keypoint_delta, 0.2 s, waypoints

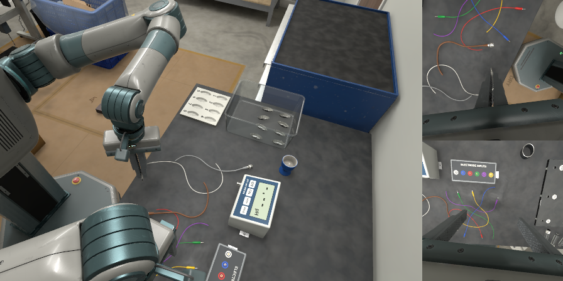R -85 550 83, 0 100 0, -43 0 -90, 128. L -167 651 384, -1 100 -3, -98 -1 -18, 5. Camera 760, 4 79 61, 100 -5 0

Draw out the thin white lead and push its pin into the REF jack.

R500500500501500500501500500 L489390496509500483495500493
